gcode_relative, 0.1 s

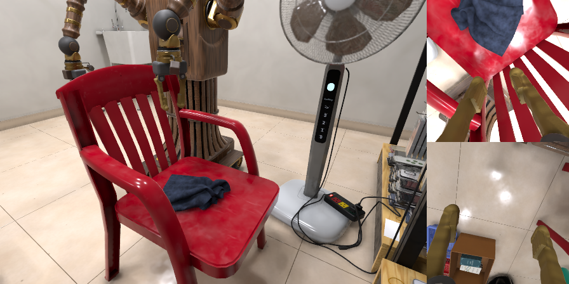R 475 -239 575, 0 0 -100, 0 100 0, 100. L 494 322 639, -1 0 -100, 92 -39 0, 34. Camera 986 797 826, -75 -50 -42, -56 83 0

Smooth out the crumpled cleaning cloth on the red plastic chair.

T1 G91 G1 X-0.9 Y0.1 Z-1.8
T2 G91 G1 X-0.3 Y0.2 Z-1.8
